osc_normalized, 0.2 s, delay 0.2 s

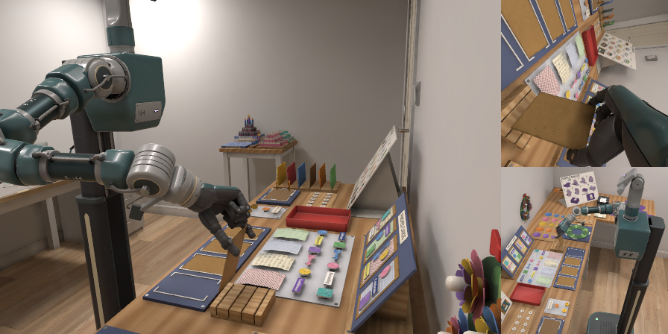R 514 -318 137, 65 -4 -76, 5 100 0, 45, tips 15 6 124, 15 87 125, 7 44 65, -10 41 58, -22 41 53. Base. Camera 740 -919 420, -31 93 -21, 95 31 -4

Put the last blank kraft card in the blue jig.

[-0.175, 0.028, -0.044, 0.025, 0.209, 0.012, 0.38, 0.000, 0.000, 0.000, 0.000, 0.000, 0.000, 0.000, 0.000, 0.000, 0.000, 0.000, 0.000, 0.000, 0.000, 0.000, 0.000, 0.000, 0.000]
